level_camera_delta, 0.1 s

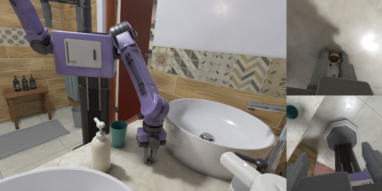R -281 -34 563, 0 100 0, -100 0 -6, 94. L 54 400 429, 0 100 0, -97 0 -23, 21. Camera 413, 3 34 94, 100 -8 0

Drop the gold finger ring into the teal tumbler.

R500500500 L484469507488497496490
